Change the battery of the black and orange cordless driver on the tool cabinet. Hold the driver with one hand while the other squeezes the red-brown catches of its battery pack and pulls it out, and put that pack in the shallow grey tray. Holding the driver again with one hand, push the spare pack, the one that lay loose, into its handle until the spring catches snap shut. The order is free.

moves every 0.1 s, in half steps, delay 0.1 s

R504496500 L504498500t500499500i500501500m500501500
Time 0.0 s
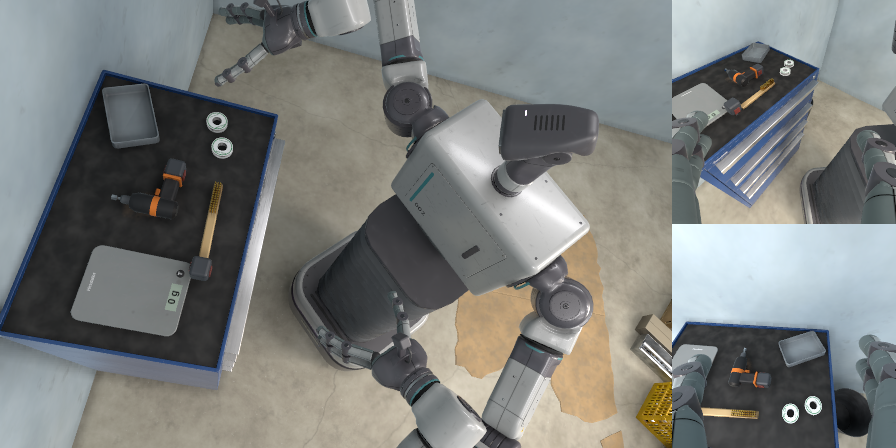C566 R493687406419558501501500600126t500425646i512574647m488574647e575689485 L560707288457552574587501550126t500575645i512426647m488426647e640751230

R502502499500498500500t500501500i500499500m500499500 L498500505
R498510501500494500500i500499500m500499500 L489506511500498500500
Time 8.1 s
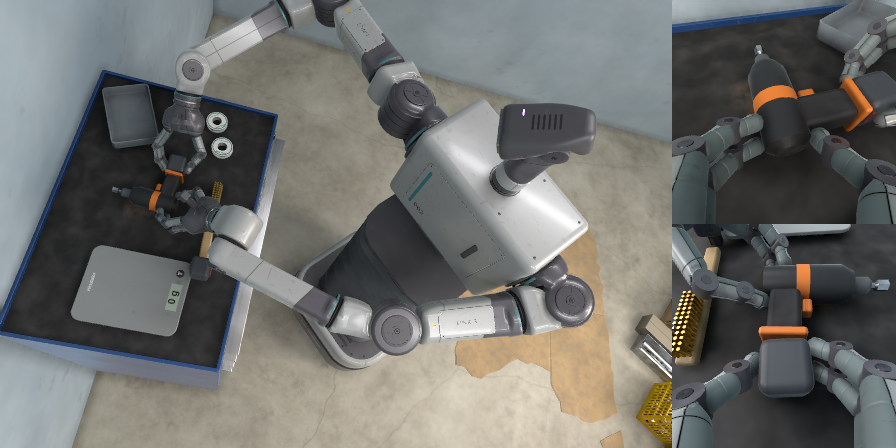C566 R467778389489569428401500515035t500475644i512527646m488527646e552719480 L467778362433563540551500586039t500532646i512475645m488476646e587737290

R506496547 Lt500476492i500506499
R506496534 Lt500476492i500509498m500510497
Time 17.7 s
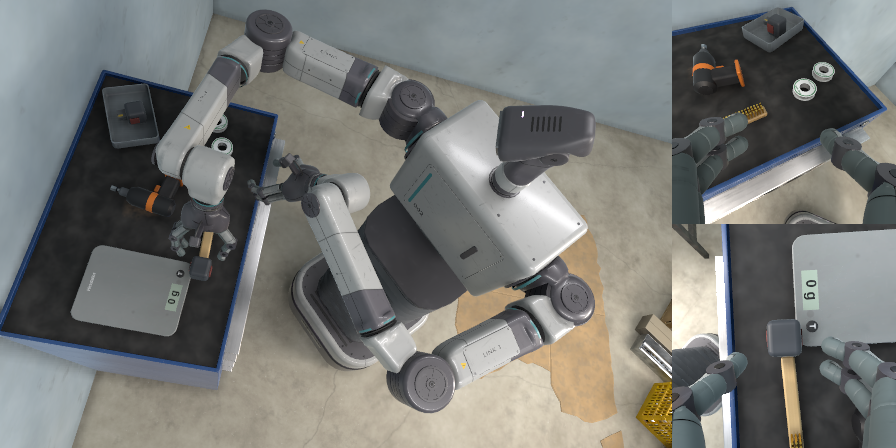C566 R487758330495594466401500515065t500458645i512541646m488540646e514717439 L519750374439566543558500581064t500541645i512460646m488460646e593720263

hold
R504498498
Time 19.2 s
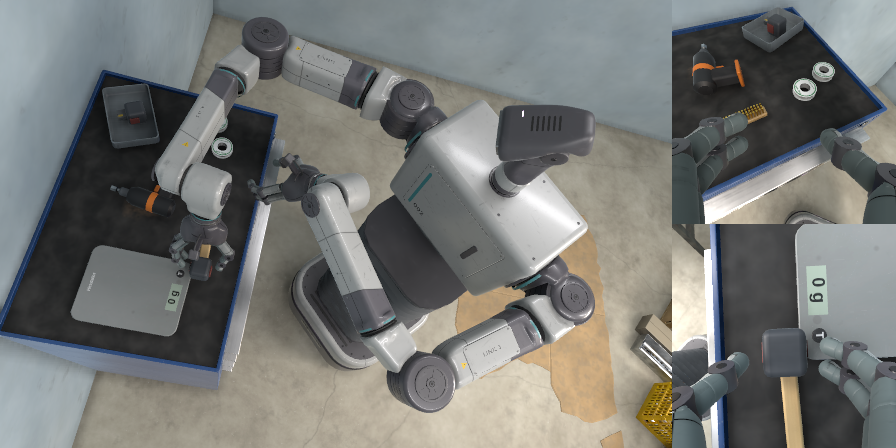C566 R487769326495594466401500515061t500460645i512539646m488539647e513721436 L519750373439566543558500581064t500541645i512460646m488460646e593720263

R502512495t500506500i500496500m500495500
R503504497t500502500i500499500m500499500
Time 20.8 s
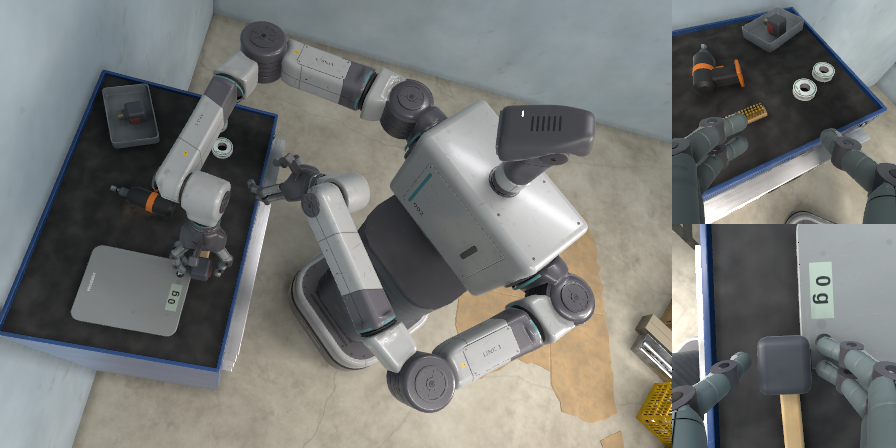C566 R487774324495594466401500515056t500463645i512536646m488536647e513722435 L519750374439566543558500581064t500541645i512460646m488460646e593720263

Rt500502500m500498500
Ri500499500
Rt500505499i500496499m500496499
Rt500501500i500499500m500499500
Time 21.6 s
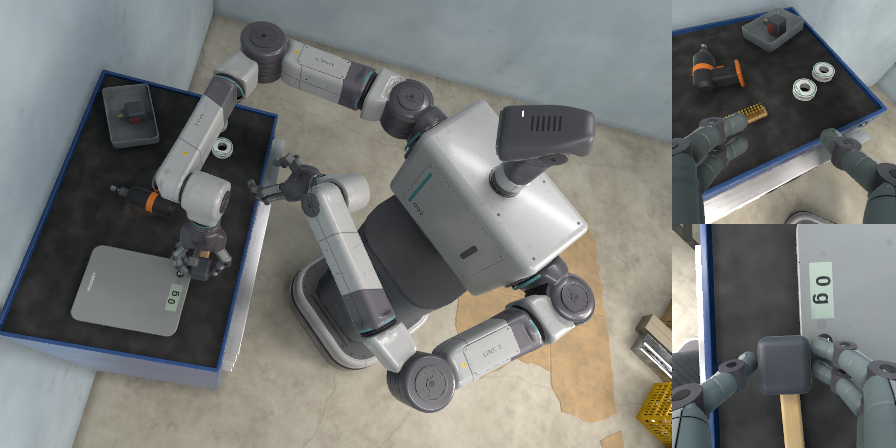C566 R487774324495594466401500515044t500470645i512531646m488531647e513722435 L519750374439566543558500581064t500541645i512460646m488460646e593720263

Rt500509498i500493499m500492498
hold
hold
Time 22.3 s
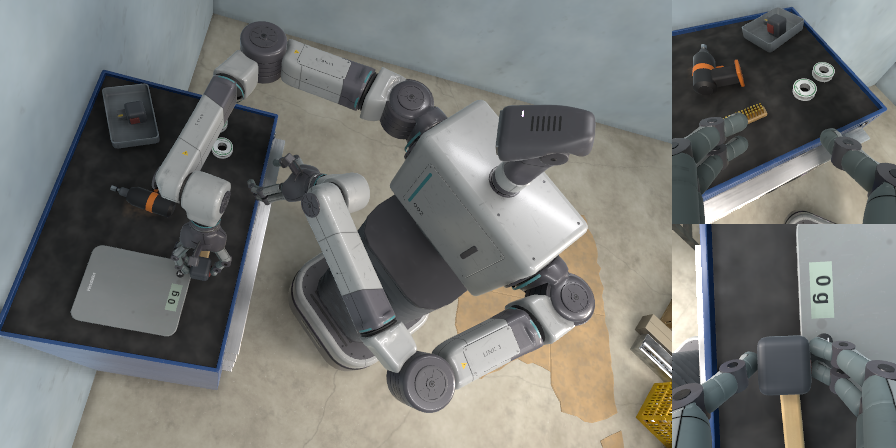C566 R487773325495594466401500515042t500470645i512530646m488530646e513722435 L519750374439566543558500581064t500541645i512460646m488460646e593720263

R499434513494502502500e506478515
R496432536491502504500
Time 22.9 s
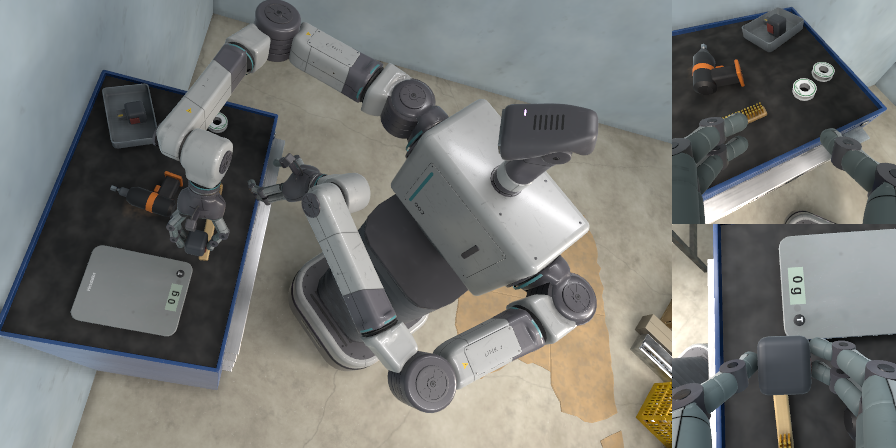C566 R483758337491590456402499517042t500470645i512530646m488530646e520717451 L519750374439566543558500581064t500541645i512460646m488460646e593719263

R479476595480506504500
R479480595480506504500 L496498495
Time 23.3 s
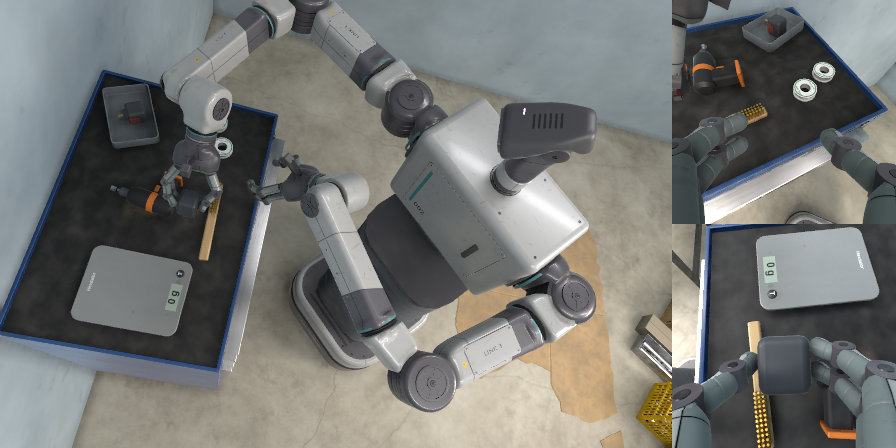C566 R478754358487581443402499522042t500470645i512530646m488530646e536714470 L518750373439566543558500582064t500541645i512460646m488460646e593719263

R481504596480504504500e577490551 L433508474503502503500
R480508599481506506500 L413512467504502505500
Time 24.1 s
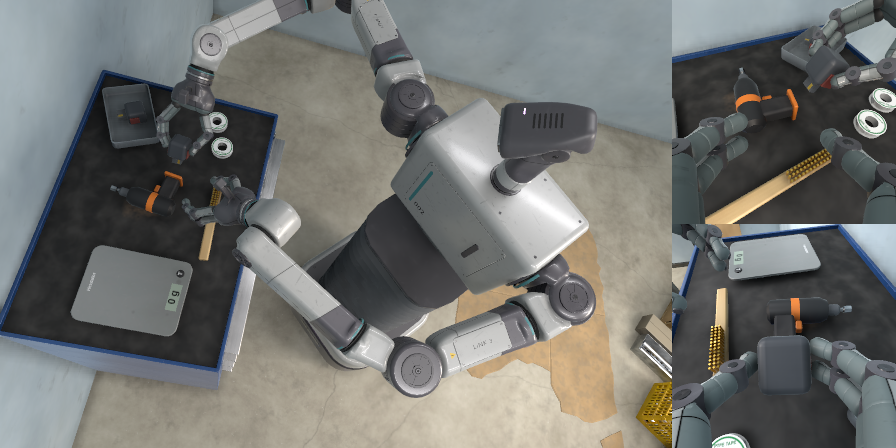C566 R469762393478563425404500528042t500470645i512530646m488530646e562711485 L483757360436561547559499581064t500541645i512460646m488460646e591729270

R500534489 L457526481
R504516494 L481510491
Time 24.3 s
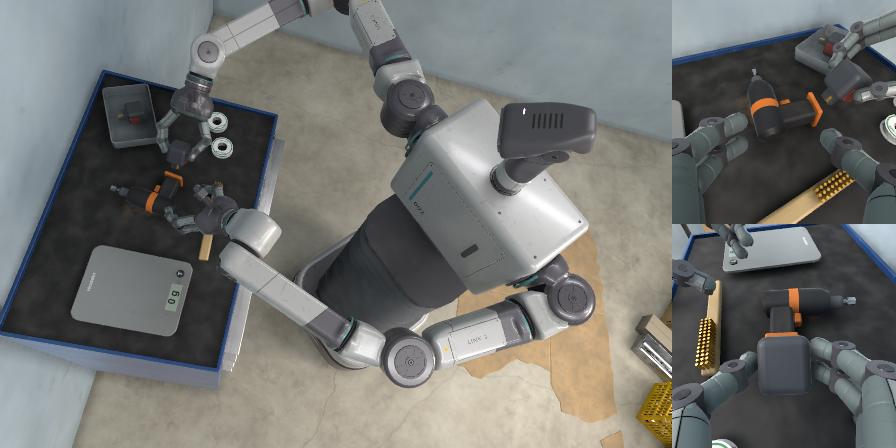C566 R468768392478563425404500528042t500470645i512530646m488530646e561712485 L474762357435560548559500581064t500541645i512460646m488460646e590733275

L497500497
hold
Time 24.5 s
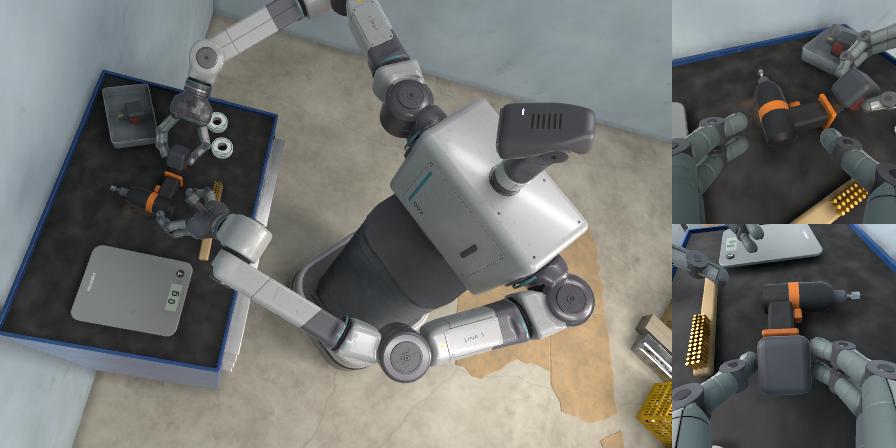C566 R468770391478563425404500528042t500470645i512530646m488530646e560712484 L471764356435559548559500581064t500541645i512460646m488460646e589734277

R502494499
hold
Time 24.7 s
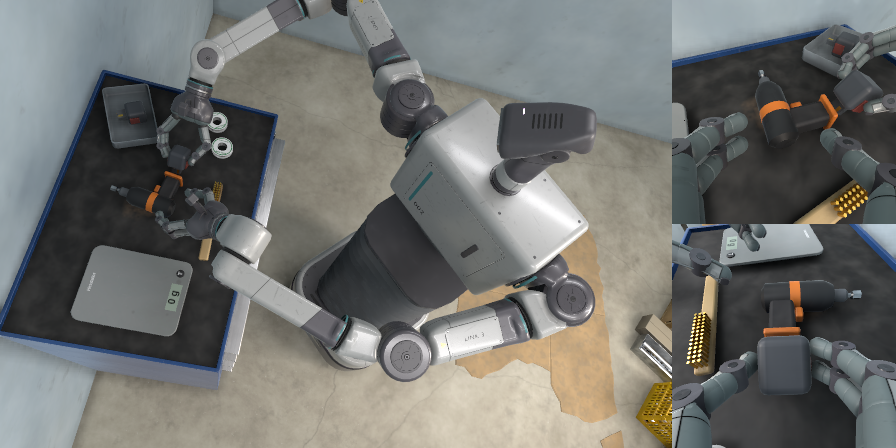C566 R468770392478563425404500528042t500470645i512530646m488530646e560712484 L472764356435559548559500581064t500541645i512460646m488460646e589734277

R502498499 L501502502
R504502498500502500500 L498508505501502502500
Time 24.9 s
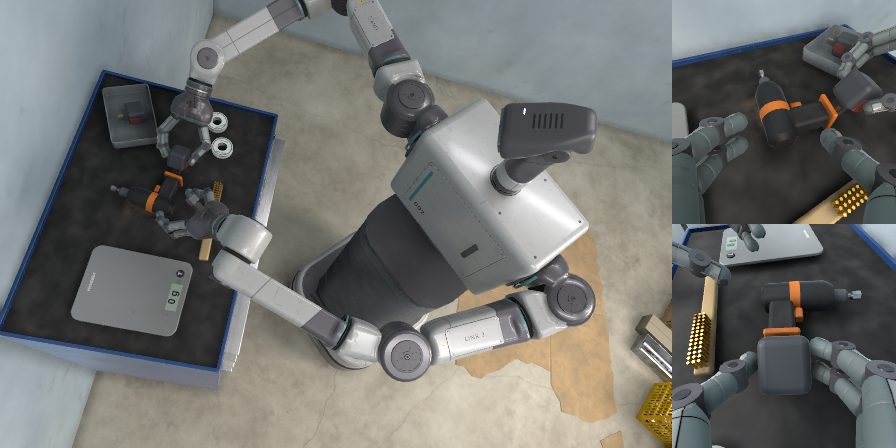C566 R468770391478563425404500528042t500470645i512530646m488530646e560712484 L472764356435559548559500581064t500541645i512460646m488460646e589734277

R506506500500504500500 L492518508503504503500
R506510500500504500500 L486532512504504505500
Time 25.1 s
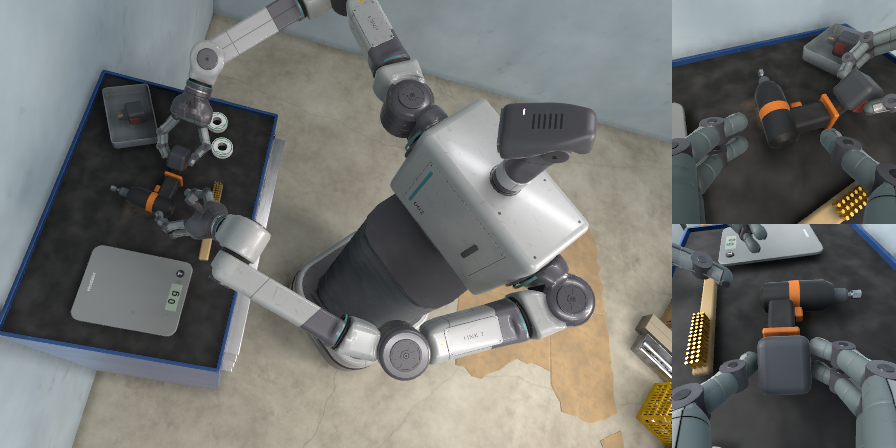C566 R468771391478563425404500528042t500470645i512530646m488530646e560712484 L471765356435559548560500580064t500541645i512460646m488460646e589735278

R507512501500504500500 L482538514505504507500t500499500i500501500m500501500
R508512503498504501500 L484538513502504506500
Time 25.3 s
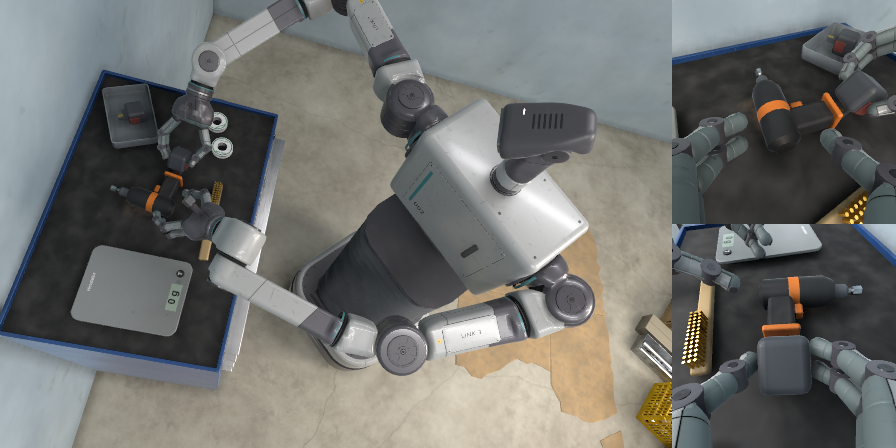C566 R469773391477563426405500530042t500470645i512530646m488530646e560712484 L469769358435557550561500579064t500541645i512460646m488460646e589738281

R508508508 L487534510502502504500t500497500i500502500m500502500
R507506512500502500500 L493528509t500487499i500510499m500510499
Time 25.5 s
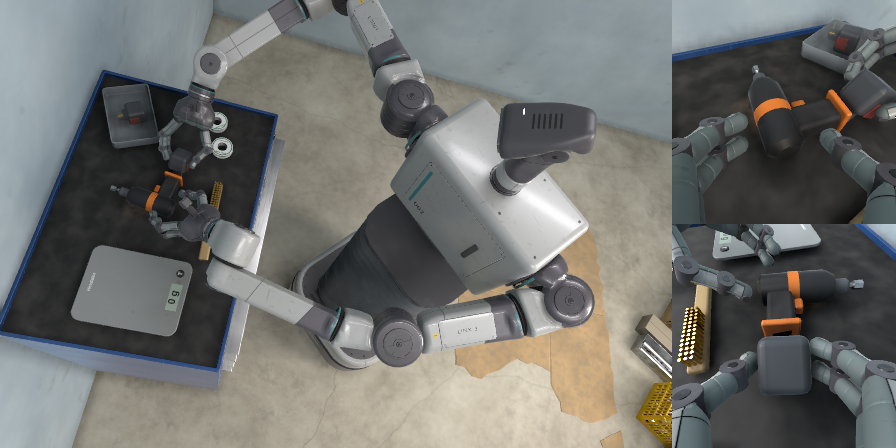C566 R469774392476562426405500531042t500470645i512530646m488530646e560712485 L466773359435555552562500578063t500541645i512461646m488460646e589741286

R509508516 L496522506t500499500i500501500m500501500
R507506517 L499514503t500490499i500508500m500508499
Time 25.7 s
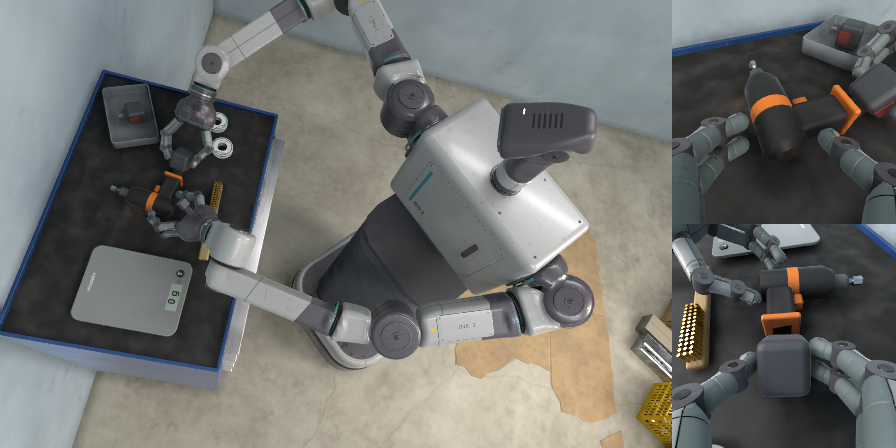C566 R469775393475562426405500532042t500470645i512529646m488530646e561712485 L465777360435554552563500578057t500537645i512463646m488462646e589743290

R507504517 L501504502t500502501i500500501m500500501
R509504518 L502500499500500500500
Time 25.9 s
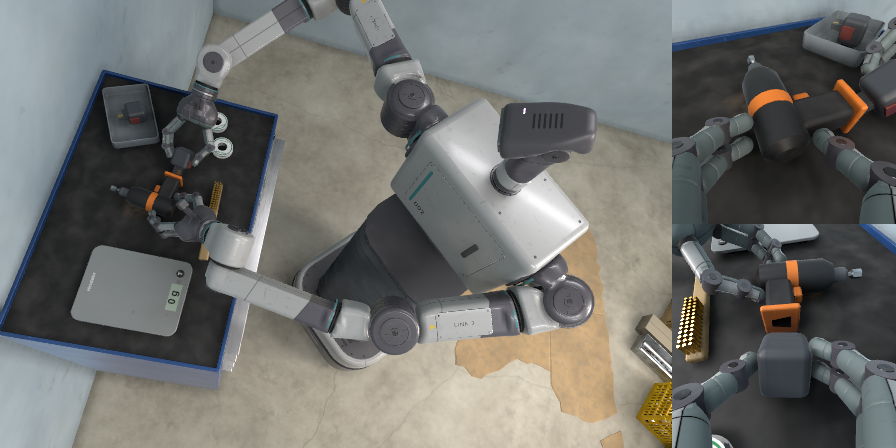C566 R470776395475562426405500532041t500471645i512529646m488530646e563712485 L464779361434554552563500578052t500534645i512465646m488465646e589743292

R509506518 Lt500500501m500500501
R508508518e508510503 Lt500486497i500510498m500511498
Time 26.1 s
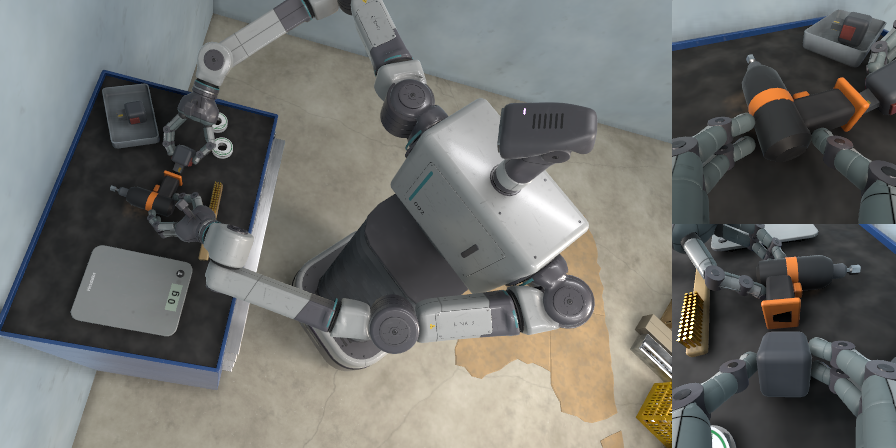C566 R471777397475562426405500532041t500471645i512529646m488530646e564712486 L464779361434554553563500578051t500534645i512466646m488466647e589743292

R506508515e505514502 Lt500470490i500523494m500523494
R506506510e505514502 Lt500501500i500499500m500503500
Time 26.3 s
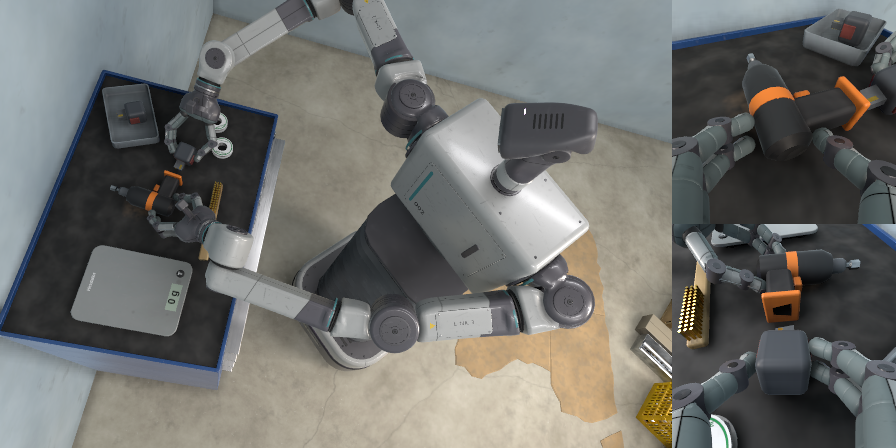C566 R471778399475562426405500532041t500471645i512529646m488529646e565713486 L464780361435554553563500578048t500532645i512467646m488468647e589743292

Lt500488497i500512498m500506499
R504498500 Lt500475491i500523494m500516495
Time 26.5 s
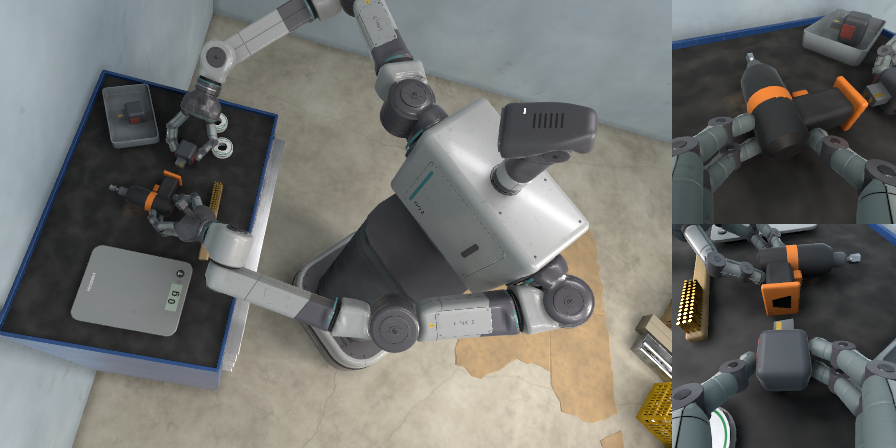C566 R472779400475562426405500532041t500471645i512529646m488529646e566715487 L464780361435554553563500578042t500530645i512467646m488473646e589743292

Lt500468487i500527492m500521493
Lt500461481i500533489m500527490
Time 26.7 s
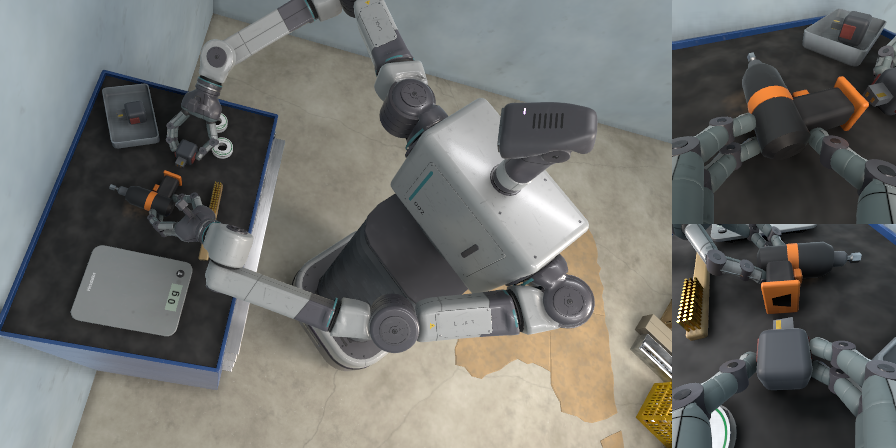C566 R472779400475562426405500532041t500471645i512530646m488529646e567715487 L464780361435554553563500578041t500529645i512468646m488474645e589743292

Lt500460479i500535487m500528489
Lt500458478i500537486m500530488
hold
Lm500531488
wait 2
Rt500518495i500486497m500486497
Rt500532487i500474492m500474492
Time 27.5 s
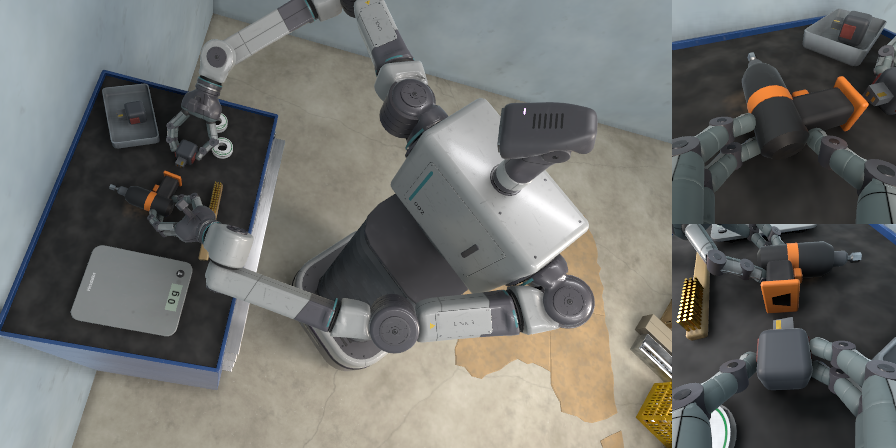C566 R472779400475562426405500532041t500471645i512530646m488529646e567715487 L464780361434554552563500578039t500528644i512468646m488475646e589743292

Rt500541479i500466487m500467487
R502498499m500468486
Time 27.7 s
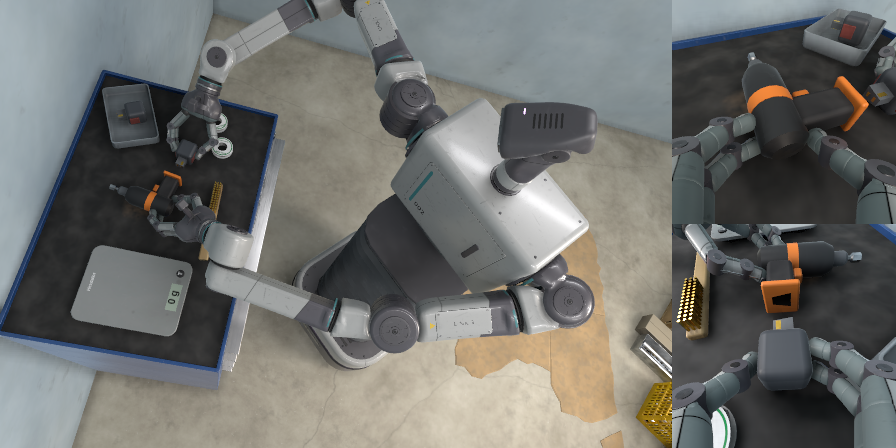C566 R472779400475562426405500532036t500474645i512527646m488527646e567715487 L464780361434554552563500578039t500528644i512468646m488475646e589743292

Rt500540478i500466486m500465485
hold
R500496496
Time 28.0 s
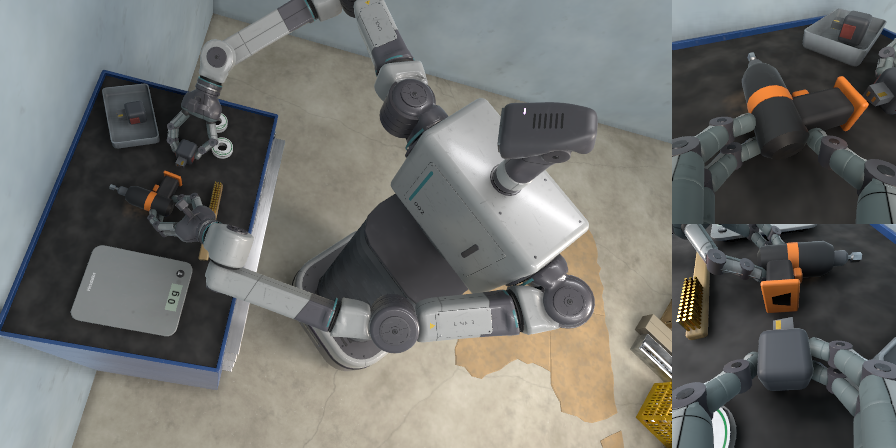C566 R472779400475562426405500532035t500474644i512527646m488527646e566715487 L464780361434554552563500578039t500528644i512468646m488474646e589743292

R500496489500502500500
R496496480500504500500
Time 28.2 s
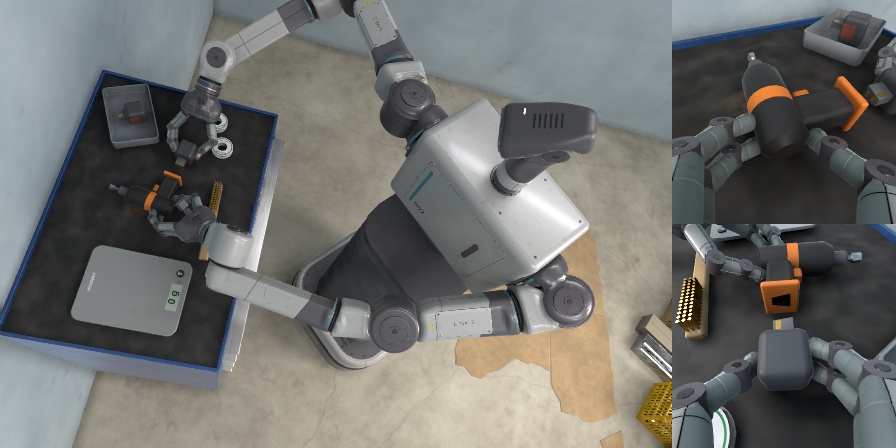C566 R471779400475562426405500532035t500474644i512527646m488527646e566715487 L464780361434554552563500578039t500528644i512468646m488474646e589743292

R494494470500504500500
R493494468500504500500
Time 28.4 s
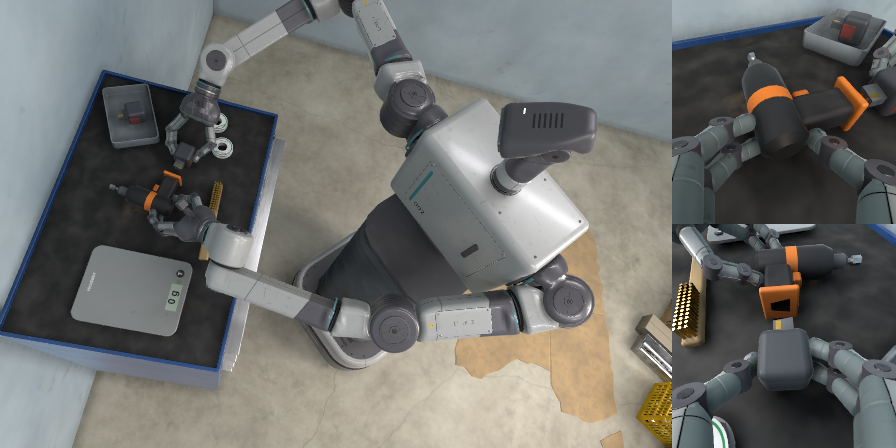C566 R471779397473562426406500534035t500474644i512527646m488527646e565715486 L464780361434554552563500578039t500528644i512468646m488474646e589743292

R496494474500504500500
R499494481
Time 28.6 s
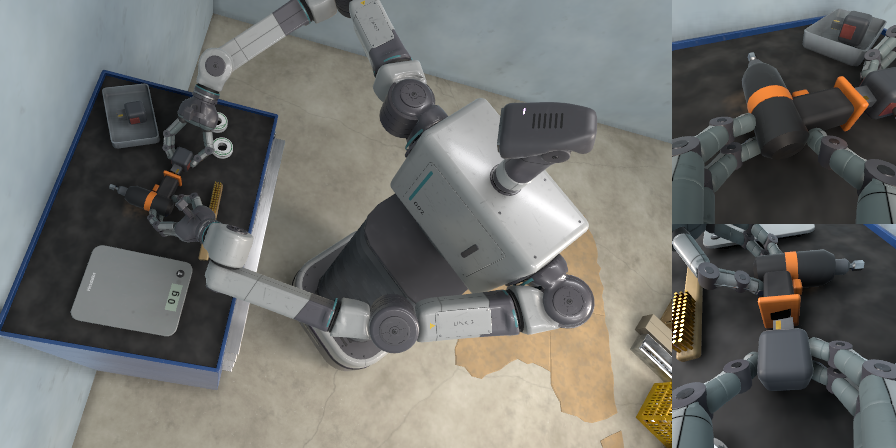C566 R470779394472562427406500535035t500474644i512527646m488527646e563714486 L464780361435554553563500578039t500528644i512468646m488475646e589743292

R502494488
R505494491
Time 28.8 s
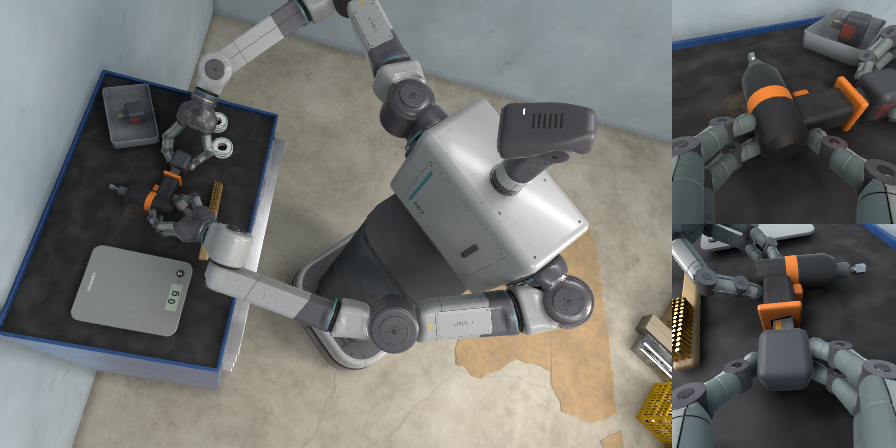C566 R469779392472562427407500536035t500474644i512527646m488527646e562714485 L464780361435554553563500578039t500528644i512468646m488475646e589743292

R508496492
R506496493500498500500
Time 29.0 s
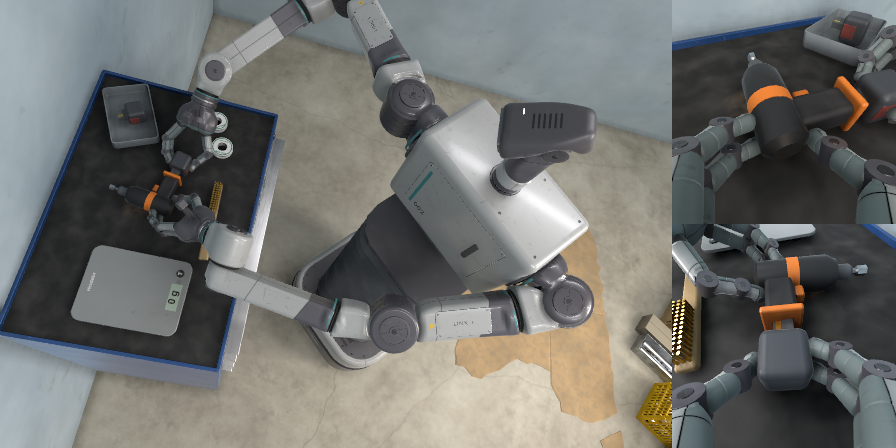C566 R469779392472562427407500536035t500474644i512527646m488527646e561714485 L464780361434554552563500578039t500528644i512468646m488474646e589743292

R500496494500494500500
R495496493501492502500
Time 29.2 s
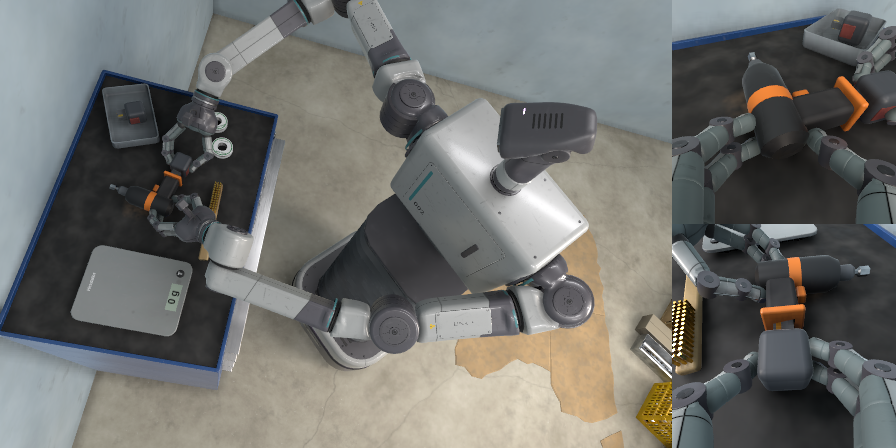C566 R469779391473562427406500535035t500474644i512527646m488527646e561714485 L464780361435554553563500578039t500528644i512468646m488474646e589743292

R495496493500494500500
R498494496500496500500
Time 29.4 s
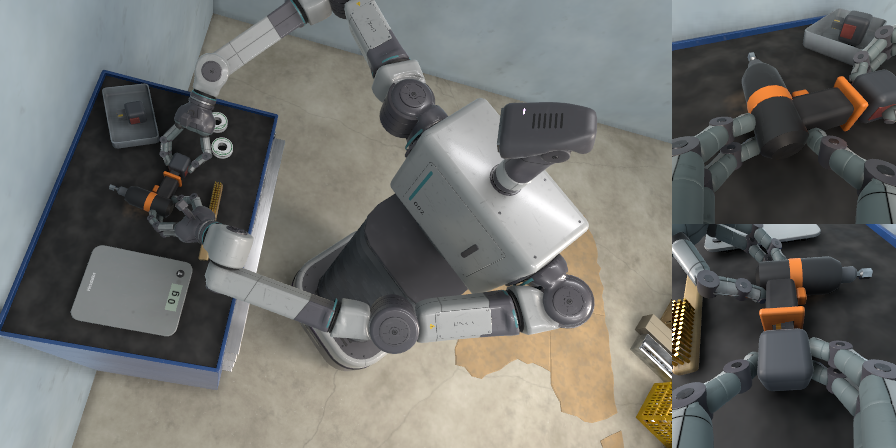C566 R469779391475563426405500532035t500474644i512527646m488527646e559715484 L464780361434554552563500578039t500528644i512468646m488474646e589743292

hold
hold
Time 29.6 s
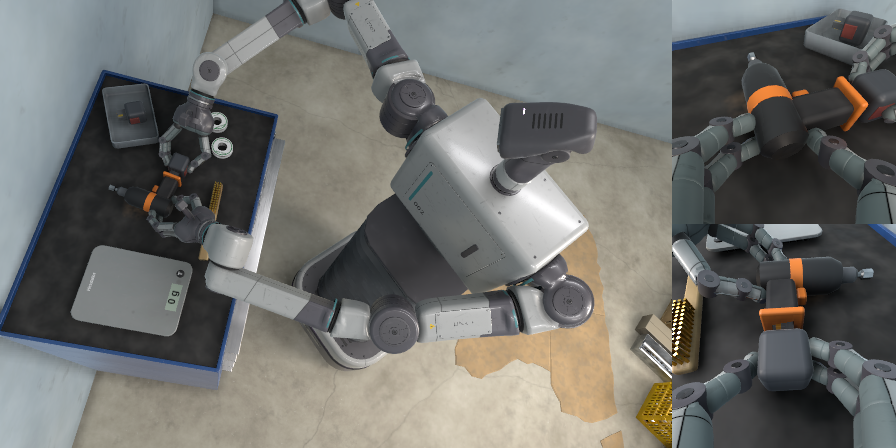C566 R468779391475563426405500531035t500474644i512527646m488527646e559715484 L464780361434554552562500578039t500528644i512468646m488474646e589743292

R501496491
R498496486
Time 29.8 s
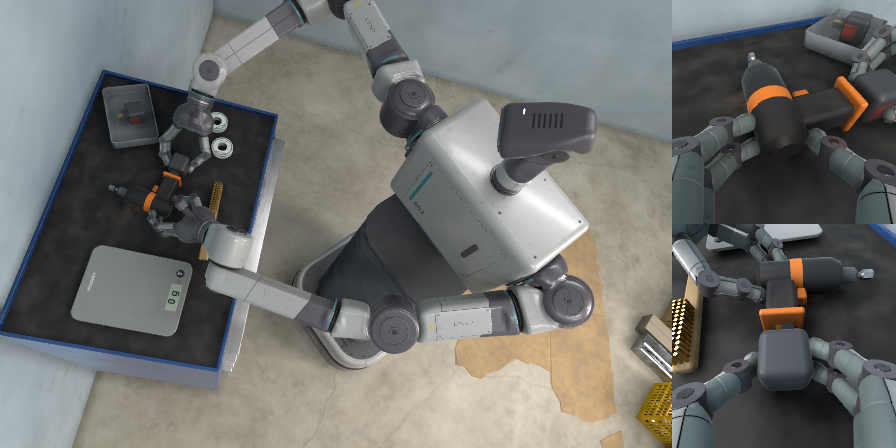C566 R468779391476563426405500531035t500474644i512527646m488527646e559715484 L464780361434554552562500578039t500528644i512468646m488474646e589743292

R498496479 Lt500460479i500538485m500532486
R496496474
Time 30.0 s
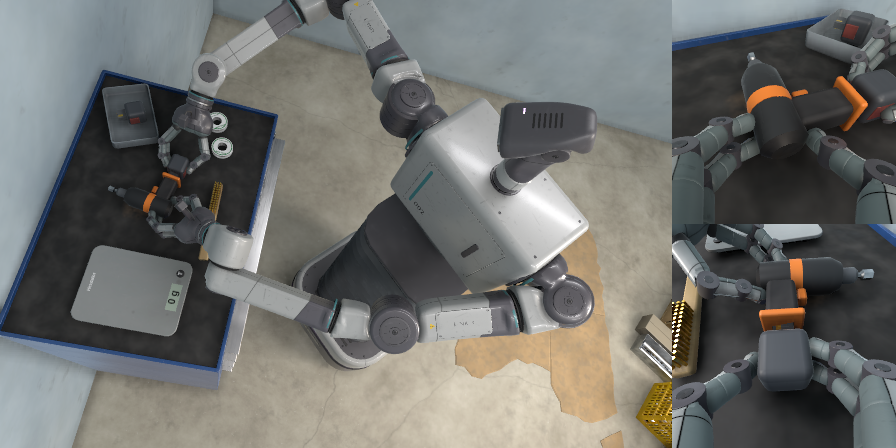C566 R468779389475563426405500531035t500475644i512527646m488527646e558715483 L464780360434554552562500578039t500527644i512468646m488474646e589743292

R494496470
R494494470
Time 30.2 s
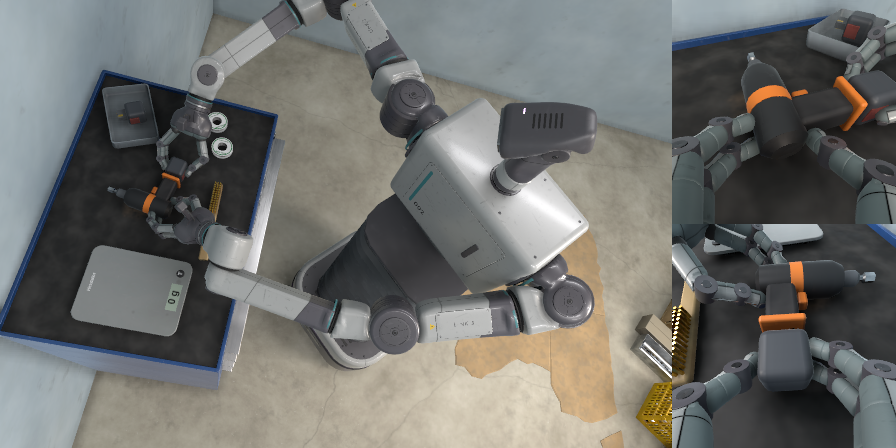C566 R467779387475563426405500531035t500475644i512527646m488527646e556715483 L464780359434554552562501579039t500527644i512468646m488474646e589743292

R494494466
R494494464 Lt500463481i500541485m500535486
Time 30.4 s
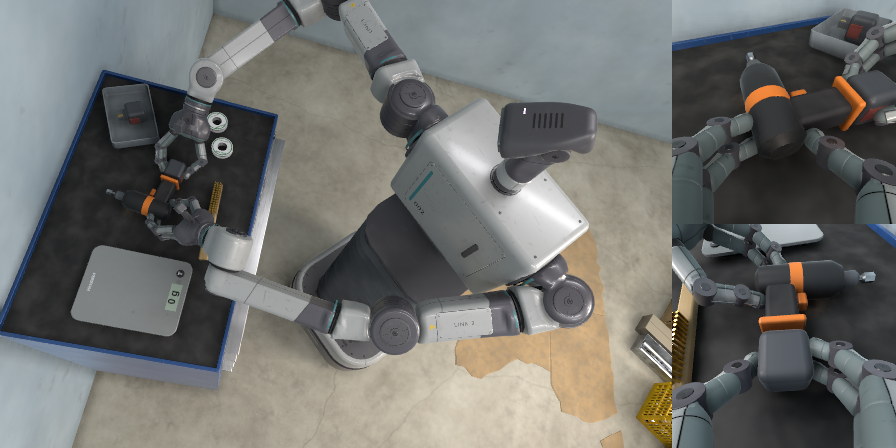C566 R466779386475563426405500532035t500475644i512527646m488527646e555715482 L463780358433554551561501579039t500525644i512466646m488472646e589743291

R496494463 Lt500462479i500539487m500534487
R496494465 L513494527
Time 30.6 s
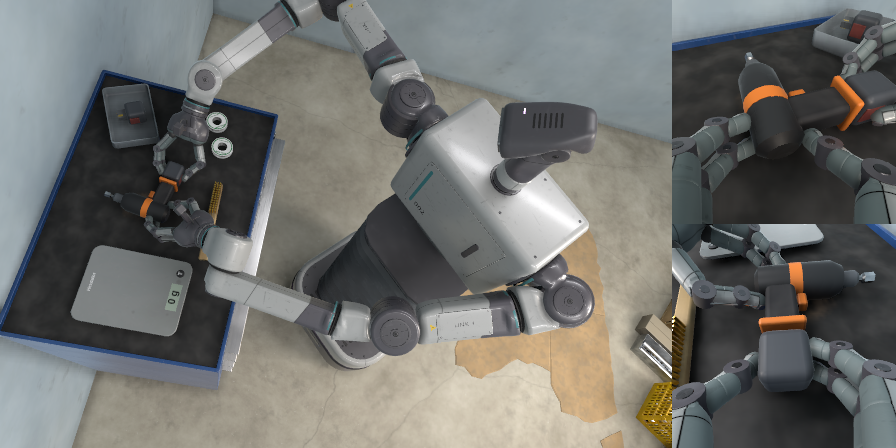C566 R466779383475563426405500532035t500475644i512527646m488527646e553715481 L463780358433554551561501579039t500524644i512465646m488471646e589743291

L513494527
hold
